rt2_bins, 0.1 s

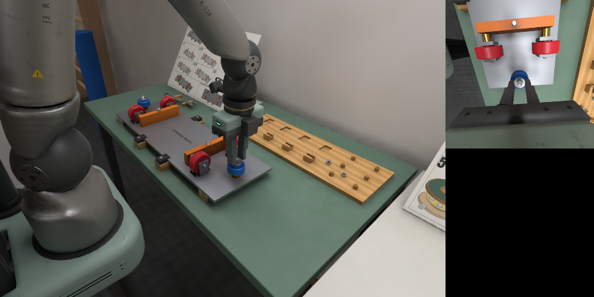R 382 -79 58, 0 0 -100, 100 3 0, 22. Base. Camera 27 -465 423, 53 65 -55, 78 -62 1

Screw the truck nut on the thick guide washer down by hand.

0 128 128 128 128 128 168 204 128 128 128
